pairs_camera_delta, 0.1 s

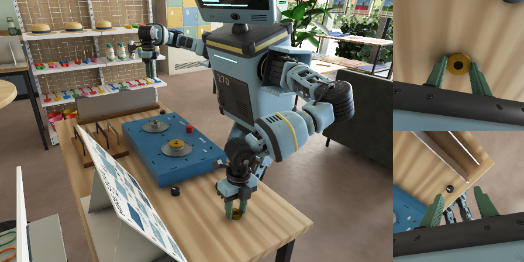R -255 -316 1477, -1 89 46, 6 -45 89, 54. L 120 246 828, 1 89 45, 88 -23 42, 41. Base. Camera 614, 0 -89 -46

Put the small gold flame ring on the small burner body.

L: position x=+0 y=-27 z=-14 grip=-10 | base forward=+0 left=+0 turn_left=+0.0
